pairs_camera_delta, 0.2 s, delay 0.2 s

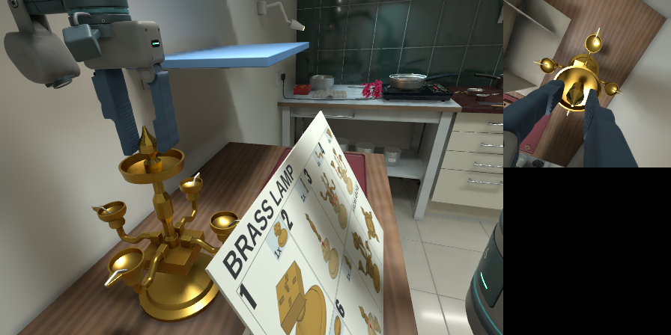R -162 -33 375, 5 89 46, -99 -2 16, 39. Base. Camera 412, -5 -89 -45

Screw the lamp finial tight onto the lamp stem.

position x=+5 y=+6 z=-14 rotation rx=-2.8 ry=-45.4 rz=-23.3 | base forward=+0 left=+0 turn_left=+0.0
